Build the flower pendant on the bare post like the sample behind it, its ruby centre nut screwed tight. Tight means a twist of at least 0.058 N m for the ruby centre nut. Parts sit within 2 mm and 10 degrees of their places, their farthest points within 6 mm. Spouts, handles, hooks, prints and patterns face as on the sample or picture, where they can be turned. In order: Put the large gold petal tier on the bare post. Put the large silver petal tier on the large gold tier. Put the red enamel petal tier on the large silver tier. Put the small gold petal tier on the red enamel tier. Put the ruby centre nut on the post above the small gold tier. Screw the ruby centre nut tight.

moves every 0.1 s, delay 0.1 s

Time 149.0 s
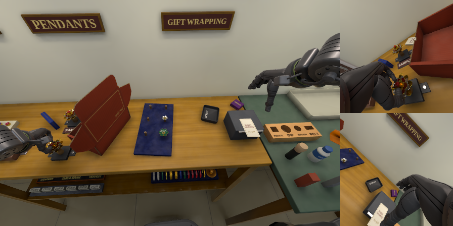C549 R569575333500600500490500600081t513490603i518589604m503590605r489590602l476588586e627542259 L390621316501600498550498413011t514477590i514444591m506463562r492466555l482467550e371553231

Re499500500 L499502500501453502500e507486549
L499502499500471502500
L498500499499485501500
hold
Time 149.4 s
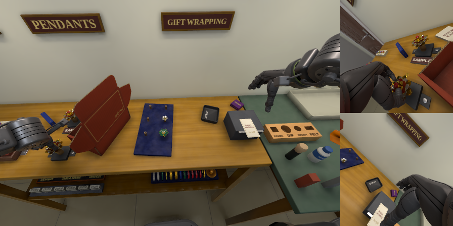C549 R569575333500600500490500600081t513490603i518589604m503590605r489590602l476588586e627543259 L390622316501600501589500454011t514477590i514444591m506463562r492466556l482467550e372550245

hold
hold
hold
L500500499500501500500t500495500i500505500
L500500499500502500500
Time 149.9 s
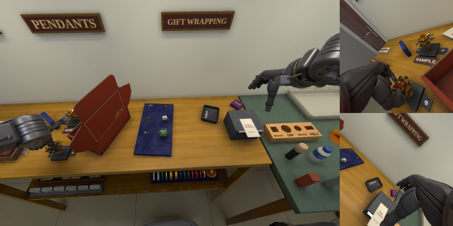C549 R569575333500600500490500600081t513490603i518589604m503590605r489590602l476588586e627542259 L389622316500600500591500459011t514477590i514444591m506463562r492466556l482467550e373549247

L500499499500504500500t500499500
L500499499500506500500t500502500i500505500
L499500499500509500500i500505500
L500500499500513500500
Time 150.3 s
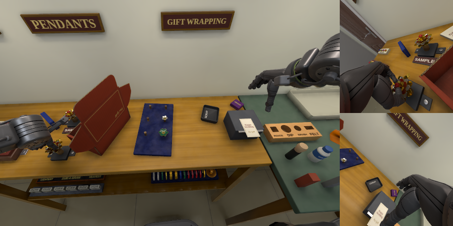C549 R569575333500600500490500600081t513490603i518589604m503590605r489590602l476588586e626542259 L389622316500600500590500456007t514476591i515449592m506463562r492466556l482467550e372549246

L500500499500523500500t500497499i500502499
L501500499501534500500t501491497i501506496m500500498r500500498l500500499
L501500499500548500500t501487494i502511493m500500497l501500498
L500499499501558500500t502486493i503513491r500500497
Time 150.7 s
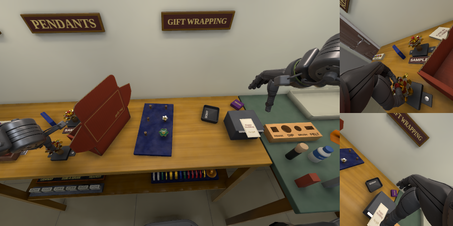C549 R569575333500600500490500600081t513490603i518589604m503590605r489590602l476588586e627542259 L390622316500600499578500437005t514475590i515452591m506463562r492466555l482467549e371550240

L500499499501561500500m500500497l501500498
L500500500501559500500t503486494i499515491m500500497r500500498l500500498
L499500500501554500500t503486494i502515491r500500498l500500498
L499500500501549499500m500500497r500500498l500500498
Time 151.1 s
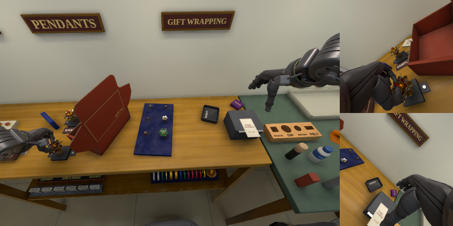C549 R569575333500600500490500600081t513490603i518589604m503590605r489590602l476588586e627542259 L390622316500600499525499403004t514474590i516451592m506463558r492467552l483467547e371553227

L499500500501546499500
L499500500501544499500m500500498r500500498l500499498
L499500500501544500500m500500498r500500498
L499500500501546499500
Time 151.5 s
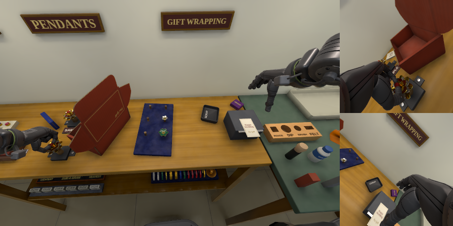C549 R569575333500600500490500600081t513490603i518589604m503590605r489590602l476588586e626542259 L390622317500600499473499404004t515474590i515451592m506463555r492467550l482467545e371553226

L499500500501552499500
L499500499501559499500m500499499r500499499l500499499
L500500499501566499500
L501500499501569498500e508495559
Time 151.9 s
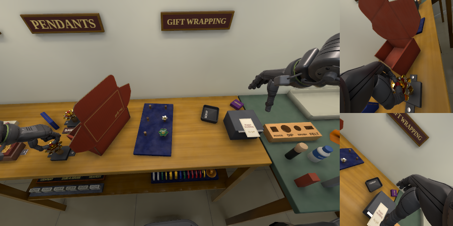C549 R569575333500600500490500600081t513490603i518589604m503590605r489590602l476588586e626542259 L390622317499600499433498426004t516473590i515451592m506463553r492467549l482466544e370552234

L501500499500564498500
L501500499500554498500t499487493r499499499
L501500499500536499500
hold
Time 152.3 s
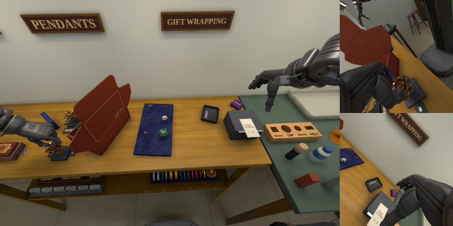C549 R569575333500600500490500600081t513490603i518589604m503590605r489590602l476588586e626542259 L390622317500600500400500496004t517473590i515450592m506462553r492466548l482465543e373551250

Li504517489r500499499
hold
L500500499500500500500
hold
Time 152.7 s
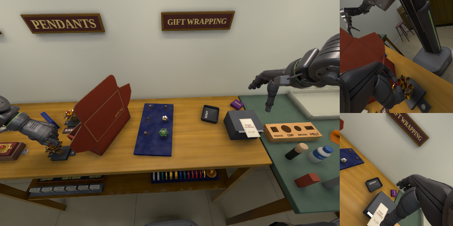C549 R569575333500600500490500600081t513490603i518589604m503590605r489590602l476588586e627543259 L391622317500600500401500512004t517473590i515451592m506462553r492464547l482465543e375551255

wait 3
Lt498489495i503514491
L499499499500498500500t499495498i501507497
L499499499499489500500t500501500i500499500
L498499500500479500500
L498499500500466500500t500502500i500498500
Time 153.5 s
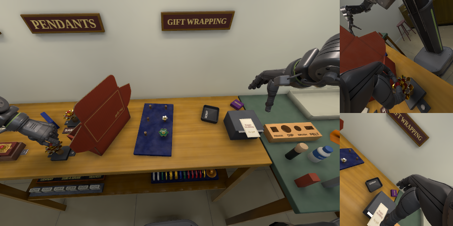C549 R569575333500600500490500600081t513490603i518589604m503590605r489590602l476588586e626542259 L391622317500600500400500506005t517473590i515450593m506462553r492464547l482465543e374551254

L498500500500458500500t500503500i500498500
L499501499500457499500t500505500i500496499
L500501499500462499500t500503500i499496499
L501500499501475499500t500501500
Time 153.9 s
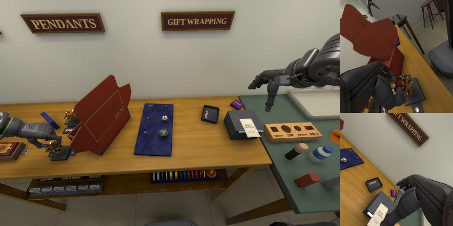C549 R569575333500600500490500600081t513490603i518589604m503590605r489590602l476588586e627543259 L390622317500600499407500464010t517477590i515446592m506462553r492464547l482465543e372552244

L501500500501486500500t499499500m500501504r500502502l500501503
L500499500501495500500t498499500m500500505r500501505
Lm500500505r500501504l500501505
L500499499m500500505
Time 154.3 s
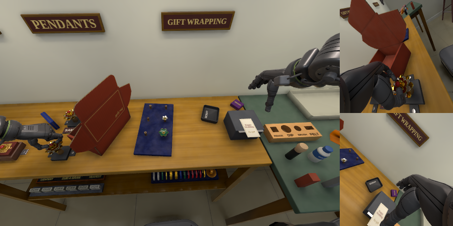C549 R569575333500600500490500600081t513490603i518589604m503590605r489590602l476588586e627542259 L390622317500600500414500449011t515477590i514444592m506463556r492466550l482466545e371552239

Lm500501504r500499503l501501503
Lm500501504l501501502
Lt500498500i501503500r500501504l501501502
Lt500495500i501505500l500500501
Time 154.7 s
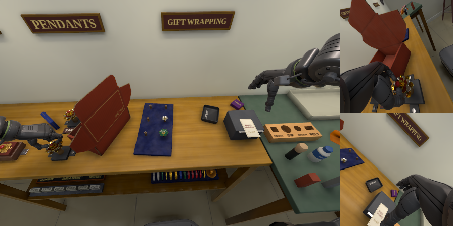C549 R569575333500600500490500600081t513490603i518589604m503590605r489590602l476588586e627542259 L390622317500600500414500449010t515477590i514444592m506463561r492465553l482467549e371552239

Li501505500r500501502
L500500499500501500500i501505500
L500500499500502500500t500503500i501505500
L501500499500508500500t500502499i500501499
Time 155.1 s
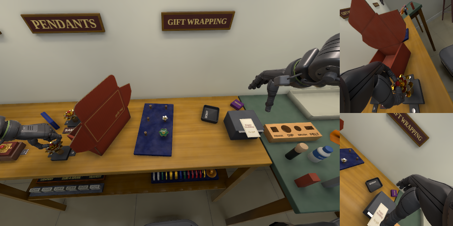C549 R569575333500600500490500600081t513490603i518589604m503590605r489590602l476588586e627542259 L390622317500600500414501449004t515473591i515449592m506463562r492466556l482467550e371552239

L501499499500515500500t501493496i501508495m500500499r500500499l500500499
L501499498500523500500t502483491i503515489m500500497r500500497l500500498
L500499498500530500500t502479488i504520485l501500498e505497527
L501500498500534500500m500500497l501499498
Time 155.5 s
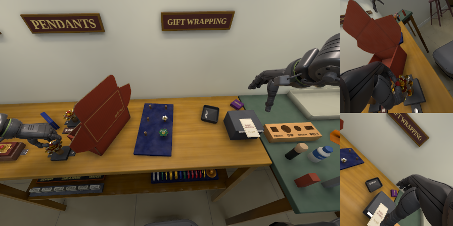C549 R569575333500600500490500600081t513490603i518589604m503590605r489590602l476588586e627542259 L390622317500600500407500464003t515473589i515450591m506463560r492466554l482467549e372552242

L501500498500535500500t502479488i505521485m500500497r500500498l501499498
L501500497500532500500r500500498
L501500497500527500500m500500497r500500498l500500498
L501500497500518500500r500500498l500500498
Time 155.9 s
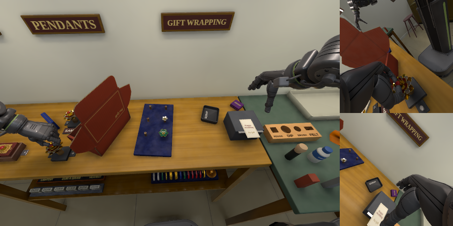C549 R569576333500600500490500600081t513490603i518589604m503590605r489590602l476588586e627543259 L390623317501600500400501500003t516472590i515450592m506463557r492466552l483466546e374552251

hold
Lt501480487m500500498r500500498l500500498
hold
hold
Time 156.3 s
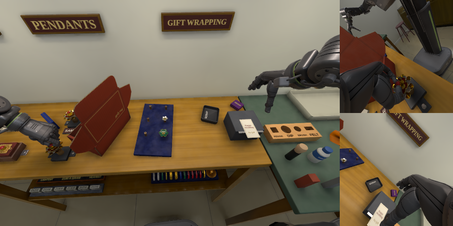C549 R569576333500600500490500600081t513490603i518589604m503590605r489590602l476588586e627543258 L391623317501600500401501512003t516472590i515450592m506463555r492466549l482466544e375552254

L500499499i505521483m500499498r500499499l500499499
hold
hold
hold
Lr499499499
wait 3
Lt500485491i503516489
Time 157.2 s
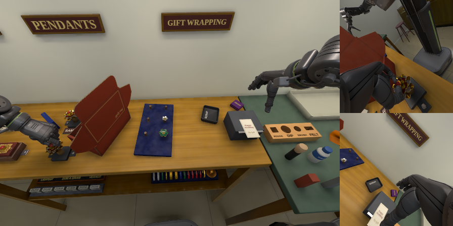C549 R569576333500600500490500600081t513490603i518589604m503590605r489590602l476588586e627543259 L391623317500600500401500512003t516472590i515450592m506462552r491465547l482465543e375553255

Lt500495498i501505498
Lt500501500i500499500
Lt500502500
Lt500503500i499498500
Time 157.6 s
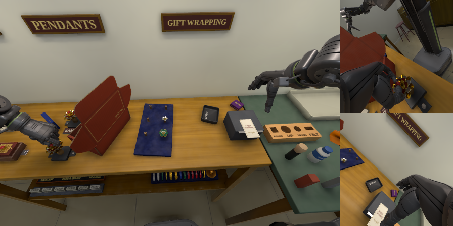C549 R569576333500600500490500600081t513490603i518589604m503590605r489590602l476588586e627543259 L391623317500600500401500512004t516473590i515449592m506462552r491465547l482465543e375552255

Lt500503500i499498500
Lt499506500i499494499m500501502r500500501l500500501
Lt499504500m500501505r500500503
Lt499502500m500500506r500501503l500502504
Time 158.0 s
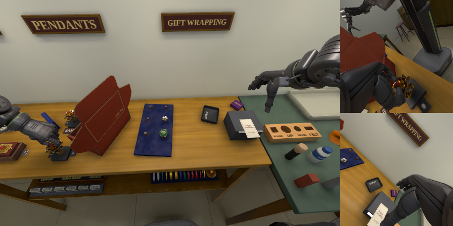C549 R569576333500600500490500600081t513490603i518589604m503590605r489590602l476588586e627543259 L391623317501600500401501512011t515477590i514445592m506463553r491465548l482465543e375552255

Li500499500m500500505r500501506l500501503
Lm500500505r500501504l501502503
Lr500500504l501501502
Lm499500503l501501502
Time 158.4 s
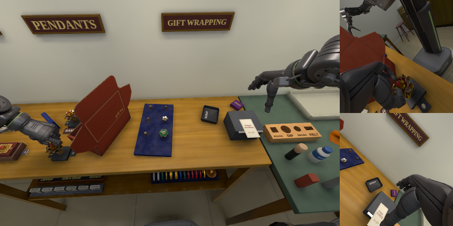C549 R569576333500600500490500600081t513490603i518589604m503590605r489590602l476588586e627543259 L391623317501600500401501512012t515478590i514443592m506463560r491466553l482467547e375553255

hold
Lr500500501l500500501
Ll500500501
hold
L500499499500494500500
L499499498500484500500
L498499497500471500500
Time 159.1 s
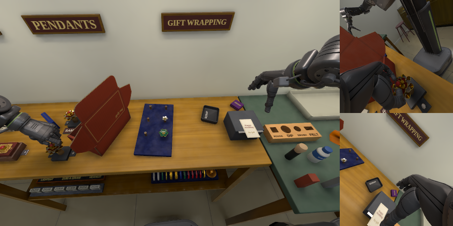C549 R569576333500600500490500600081t513490603i518589604m503590605r489590602l476588586e627543259 L391623317501600500401501511012t515478590i514443592m505463562r491466555l482468549e375552255

L498500497500459500500
L499500498500456500500
L500500499501458500500
L500500500501469500500
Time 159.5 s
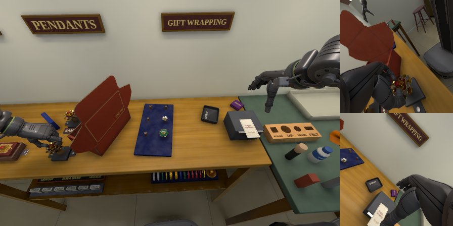C549 R569576333500600500490500600081t513490603i518589604m503590605r489590602l476588586e627543259 L390623317500600499403500474012t515478590i514443592m505463562r491466555l482468549e372553245

L501500500
hold
hold
hold
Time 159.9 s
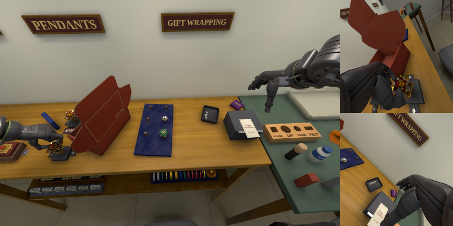C549 R569576333500600500490500600081t513490603i518589604m503590605r489590602l476588586e627543259 L390623317500600500414500449012t515478590i514443592m505463562r491466555l482468550e371553239

hold
L500499499500500500500t500497500i500504500
Lt500495500i501505500
Li501505500
L501499499500502500500i501505500
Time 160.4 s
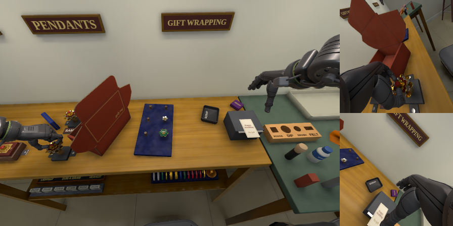C549 R569576333500600500490500600081t513490603i518589604m503590605r489590602l476588586e627543259 L390623317500600500414500449009t515476590i515445592m505463562r491466555l482468549e371553239

L501499498500508500500i500505500
L501500498500515500500t499503500i500505500
L501500499500523500500t500498498i500504497
L500500499500530500500t502488494i503513492m500500498r500500498l500499499e505499526
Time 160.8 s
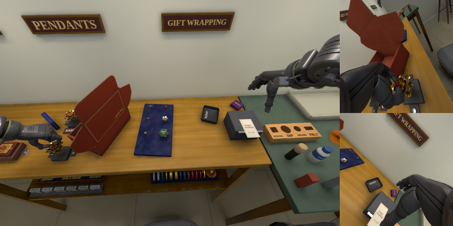C549 R569576333500600500490500600081t513490603i518589604m503590605r489590602l476588586e627543259 L390623317500600500411500455005t514474591i515449593m505463562r491466555l482468550e372553240

L500499499500534500500t503479488i505519485m501500497l501500498
L500499498500535500500t503479487i505521484r500500497
L501499498500532500500t502478487i505523483m500500497l501499498
L501499497500527500500r500500498l501499498
